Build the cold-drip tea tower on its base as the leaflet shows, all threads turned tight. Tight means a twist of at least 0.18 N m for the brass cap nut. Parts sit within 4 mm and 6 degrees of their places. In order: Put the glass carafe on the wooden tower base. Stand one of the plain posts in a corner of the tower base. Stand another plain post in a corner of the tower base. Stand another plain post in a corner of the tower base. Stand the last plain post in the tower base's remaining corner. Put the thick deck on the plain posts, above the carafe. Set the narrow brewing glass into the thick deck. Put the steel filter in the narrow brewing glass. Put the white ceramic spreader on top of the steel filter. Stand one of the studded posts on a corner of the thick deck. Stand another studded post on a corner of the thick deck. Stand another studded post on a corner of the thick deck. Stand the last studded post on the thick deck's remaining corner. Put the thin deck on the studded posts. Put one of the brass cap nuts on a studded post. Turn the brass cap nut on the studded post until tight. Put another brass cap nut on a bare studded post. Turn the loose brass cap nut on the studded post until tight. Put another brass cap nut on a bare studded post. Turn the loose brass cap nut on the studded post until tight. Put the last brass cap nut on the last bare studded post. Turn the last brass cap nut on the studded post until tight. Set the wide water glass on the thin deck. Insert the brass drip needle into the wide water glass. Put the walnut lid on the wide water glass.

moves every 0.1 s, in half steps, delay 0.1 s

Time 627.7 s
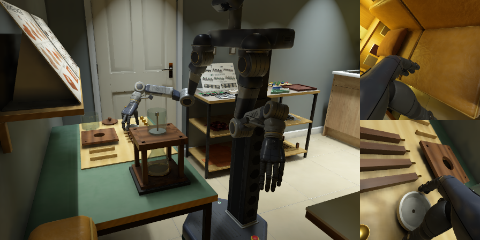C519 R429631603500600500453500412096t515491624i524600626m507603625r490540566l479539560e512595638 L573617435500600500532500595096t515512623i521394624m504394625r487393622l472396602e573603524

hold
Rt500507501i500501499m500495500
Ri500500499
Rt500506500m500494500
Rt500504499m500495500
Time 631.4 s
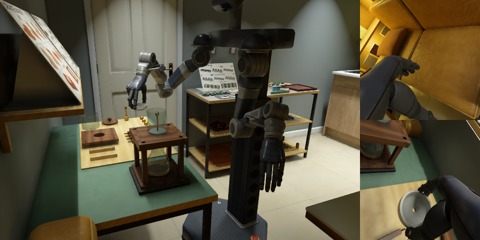C519 R452579541500600500458500409074t515505624i523596627m506593625r490543556l478542551e477578625 L573617435500600500532500595096t515512623i521394624m504394625r487393622l472396602e573604524

R535442417498498500500e450446425
R535442417498498500500
R534444417500496500500
R536448415
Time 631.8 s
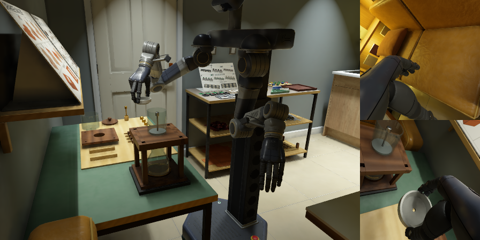C519 R460567522500600500460500408074t515505624i523596627m506593625r490543556l478542551e466566609 L573617435500600500532500595096t515512623i521394624m504394625r487393622l472396602e573604524

R536452413
R536458411498498502500
R538466409498496502500e505452418
R538472407e511452423
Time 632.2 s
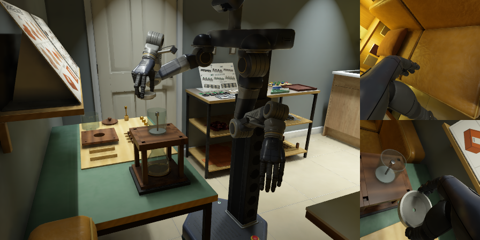C519 R467557502500600500462500408074t515505624i523596627m506593625r490543556l478542551e463554589 L573617434500600500532500595096t515512623i521394624m504394625r487393622l472396602e573604524

R539480405498498500500
R539486405498498500500
R538496411498496500500
R533504423
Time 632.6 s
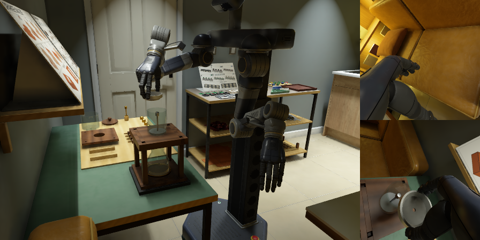C519 R476553480500600500463501407074t515505624i523596627m506593625r490543556l478542551e467544570 L573617434500600500532500595096t515512623i521394624m504394625r487393622l472396602e573604524

R521518450
R510526479
R502520496
hold
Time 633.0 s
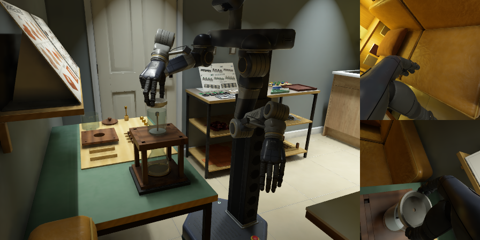C519 R480557470500600500464500407074t515505624i523596627m506593625r490543556l478542551e472543562 L573617434500600500532500595096t515512623i521394624m504394625r487393622l472396602e573604524

R500500504
R500500504500500502500
hold
R502500504
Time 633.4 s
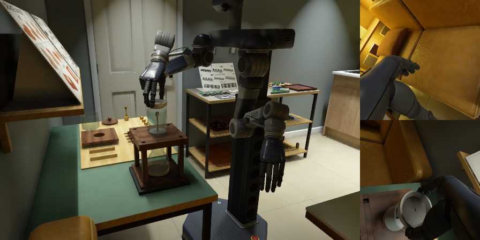C519 R479558470500600500464500407074t515505624i523596627m506593625r490543556l478542551e473544562 L573617434500600500532500595096t515512623i521394624m504394625r487393622l472396602e573604524

R501506508
R501514512
R501518510
R502516504e498504504
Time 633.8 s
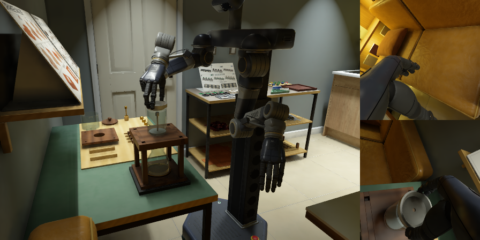C519 R480560471500600500464500407074t515505624i523596627m506593625r490543556l478542551e472545563 L573617434500600500532500595096t515512623i521394624m504394625r487393622l472396602e573604524

R502514502
R502512502500500500500
R502508504
hold
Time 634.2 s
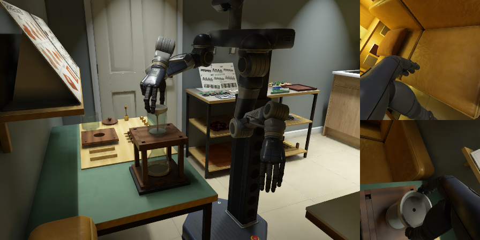C519 R480564471500600500464500407074t515505624i523596627m506593625r490543556l478542551e472547564 L573617434500600500532500595096t515512623i521394624m504394625r487393622l472396602e573604524

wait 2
Rt500506500m500494500
Rt500499500m500499500
Rt500498500i500502500m500501500
Rt500497500i500503499m500503500
Rt500497500i500503499m500504500
Rt500490500i500504499m500506500r500499502l500499501
Ri500505499r500496503l501497503
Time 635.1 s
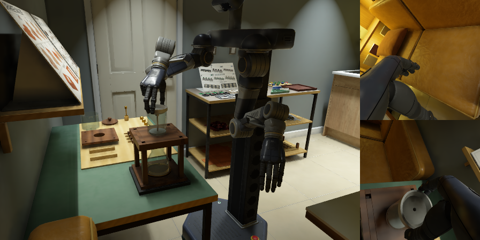C519 R480564471500600500464500407085t515499625i523600626m506599625r490543556l478541551e472547564 L573617434500600500532500595096t515512623i521394624m504394625r487393622l472396602e573604524

Rt500493500i500504499r500499505l501498505
Ri500501500r500499504
Ri500498500r500500506l500500502
R500490502l500500502
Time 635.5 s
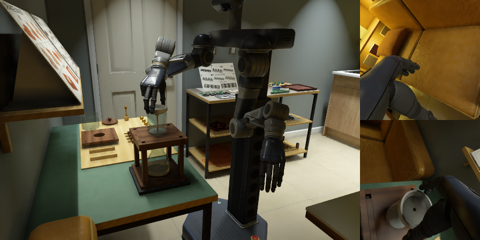C519 R480564471500600500464500407095t515492624i523603625m506601625r490541561l479539556e472547564 L573617434500600500532500595096t515512623i521394624m504394625r487393622l472396602e573604524

R502474502r500500504
R502464504l500500502
R502464504
R502472502l501500502
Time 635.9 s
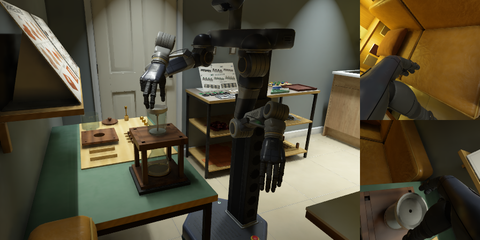C519 R480558471499600500464500407094t515492624i523601625m506601625r490540566l478539558e472545563 L573617434500600500532500595096t515512623i521394624m504394625r487393622l472396602e573604524

R502486502
hold
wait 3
R501500506
hold
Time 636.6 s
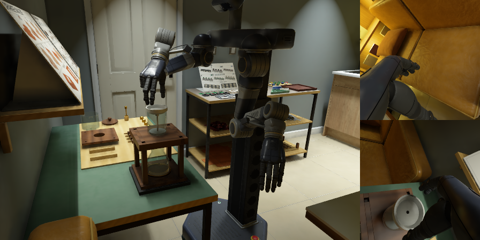C519 R480556471500600500464500407094t515492624i523601625m506601625r490540566l479539559e472543562 L573617434500600500532500595096t515512623i521394624m504394625r487393622l472396602e573604524

hold
hold
R492498521500496498500t500508500i501491500m500491500
R482496543500490496500t500512500i501487500m500487500
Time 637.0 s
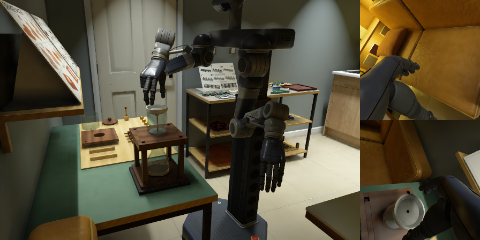C519 R480556472500600500465500406093t515492624i523601625m506601625r490540566l479539559e472543562 L573617434500600500532500595096t515512623i521394624m504394625r487393622l472396602e573604524

R468496567500484496500t500511500i500488500m500487500e469518555
R460498585501480494500t500510499i500488500m500488500e466524571
R458502593501476492500t500511500i500487500m500488500e471530576
R457508595501474492500t500512500i500488500m500488500
